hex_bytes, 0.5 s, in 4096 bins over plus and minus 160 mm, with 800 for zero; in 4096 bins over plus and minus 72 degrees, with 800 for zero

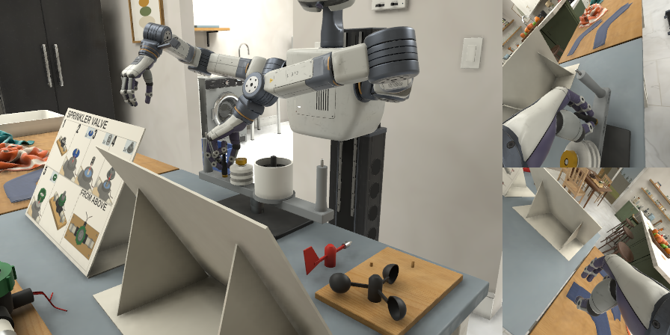R -352 164 1292, 0 100 0, -61 0 -79, 37, tips 15 21 124, 24 73 125, 7 73 125, -10 40 66, -22 39 59. L -79 306 1048, 0 100 0, 99 0 -15, 8, tips 15 -35 124, 24 -57 125, 6 -58 125, -9 -40 59, -21 -40 53. Camera 417, -1 29 96, 100 3 0

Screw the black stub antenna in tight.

8018018008008008009BE8008008008008008008008008008008008008008008008047F97F7805802C65FFF80080080080080080080080C8007FA7F67F27FD7F37F3
